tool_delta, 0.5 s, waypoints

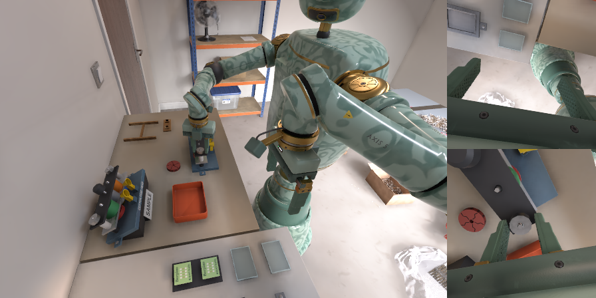R -80 526 640, 0 100 1, 99 1 -14, 37. L 131 351 308, 0 100 0, -20 0 98, 110. Base. Camera 1528, 1 63 77, 100 -2 0

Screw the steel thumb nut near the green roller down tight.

R500500500500500501480 L500500500 B500500500
